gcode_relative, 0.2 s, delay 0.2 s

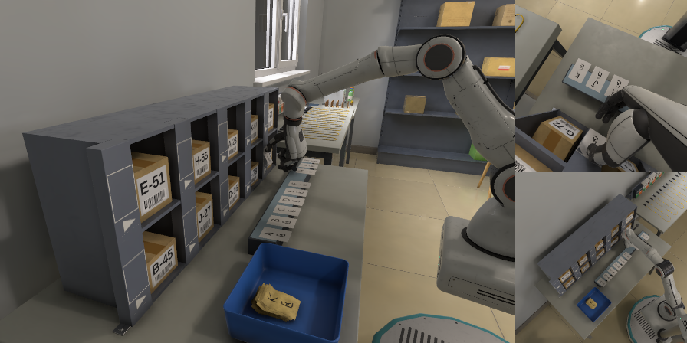R 787 -115 99, 76 -12 -64, -65 -25 -72, 59, tips 21 25 176, 34 105 178, 9 107 178, -14 57 93, -31 56 84. Base. Camera 248 925 485, 48 -80 -36, -85 -52 1

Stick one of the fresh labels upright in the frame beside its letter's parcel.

G91 G1 X-0.5 Y0.1 Z-0.3 A-0.4 B0.5 C0.0 S80.9
M100 (thumb) 0.0 6.0 0.7
M100 (middle) 0.0 -2.1 -0.3
